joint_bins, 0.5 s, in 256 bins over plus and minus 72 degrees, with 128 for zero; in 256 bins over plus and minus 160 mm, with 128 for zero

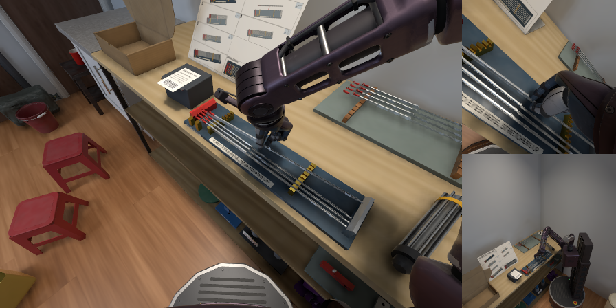R joints 135 16 -132 121 93 -67 132, 434 -66 797, -10 9 -99, 76 -64 -13, 2, tips 13 30 104, 20 44 105, 6 45 105, -9 34 53, -18 33 48. Torso joints 431. Base. Head 2 52. Camera 126 2 1145, 62 2 -79, 4 -100 0

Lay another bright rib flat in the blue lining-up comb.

132 120 130 130 128 121 139 0 127 128 128 128 128 128 128 128 128 128 128 128 128 128 127 128 128 128 128 128 128
